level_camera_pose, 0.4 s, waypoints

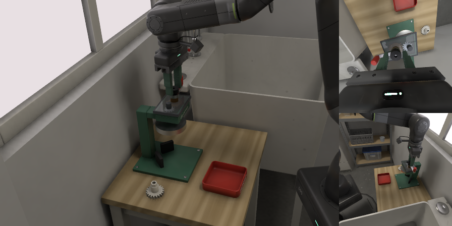R -22 507 961, 0 100 0, -51 0 -86, 40. Camera 761, -4 53 85, 100 7 0
R495627490500600500449500414040

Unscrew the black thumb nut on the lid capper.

R494627490500600500404500472040
